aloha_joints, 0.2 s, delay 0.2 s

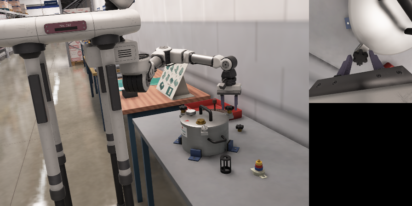R joints -57 99 93 113 84 84 -108, 698 3 180, 0 0 -100, -79 61 0, 51. Torso joints 688. Base. Camera -26 -1242 660, 25 92 -29, 95 -29 -9
[-0.987, 1.720, 1.632, 1.965, 1.458, 1.458, -1.882, 0.46, 0.688, 0.000, 0.000, 0.000]

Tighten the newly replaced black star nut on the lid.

[-0.985, 1.737, 1.647, 1.965, 1.446, 1.438, -2.615, 0.10, 0.690, 0.000, 0.000, 0.000]
